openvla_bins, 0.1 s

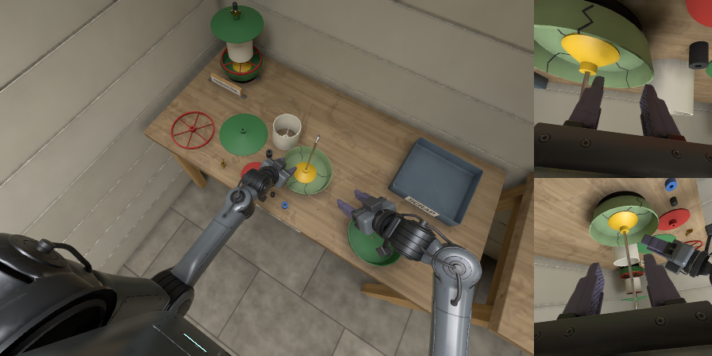R 239 64 697, -33 -32 89, -89 43 -17, 50. L 73 -44 881, 50 -28 82, -75 -62 24, 46. Base. Camera 906, 0 -36 -93

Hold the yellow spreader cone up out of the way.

128 128 128 128 128 128 136 139 133 126 129 130 132 124 128 128 128
